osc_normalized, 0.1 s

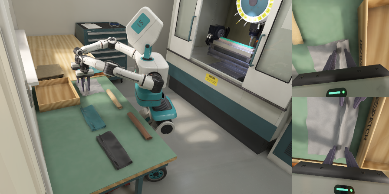R 582 -255 33, 0 1 -100, 94 35 0, 37. L 528 -101 34, 1 -3 -100, 94 34 0, 33. Base. Camera 363 1351 837, -19 -84 -51, -98 17 8

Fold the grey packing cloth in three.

[0.010, 0.005, -0.015, 0.000, 0.000, 0.000, 0.42, 0.012, 0.002, -0.012, 0.000, 0.000, 0.000, 0.48, 0.000, 0.000, 0.000]
